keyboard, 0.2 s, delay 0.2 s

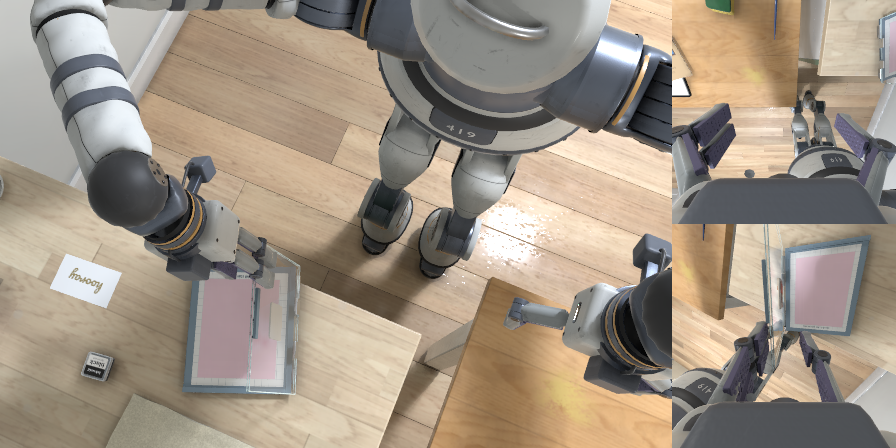R -109 763 160, 34 93 -12, -94 34 4, 41. L 239 653 57, 0 100 0, -92 0 39, 120. Camera 925, 0 96 27, 100 0 0

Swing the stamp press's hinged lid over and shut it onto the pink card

R> a26 f25 w1 e1 l8
